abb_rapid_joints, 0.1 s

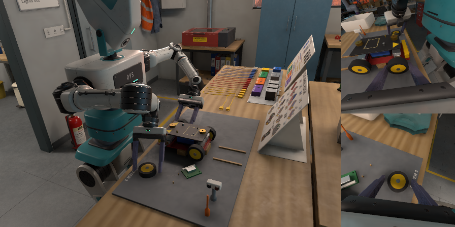R joints 101 7 -118 126 -90 96 11, 292 -163 27, 15 -55 -82, -96 -26 0, 94. L joints 87 85 -115 124 136 -44 93, 306 166 52, -1 -82 -57, -100 2 0, 70. Torso joints 367. Base. Camera 732 -789 658, -41 79 -46, 90 43 -5
T_ROB_R: MoveAbsJ [101.3,7.3,-118.4,125.9,-89.9,96.2,10.9], vmax, fine, tool0;
T_ROB_R: g_MoveTo 94.2;
T_ROB_L: MoveAbsJ [87.4,85.2,-115.4,124.2,135.8,-43.7,92.6], vmax, fine, tool0;
T_ROB_L: g_MoveTo 70.2;
Set_torso [367.4];
Set_base [0.0,0.0,0.0];

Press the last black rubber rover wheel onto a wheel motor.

T_ROB_R: g_MoveTo 54.2;
T_ROB_L: g_MoveTo 60.3;
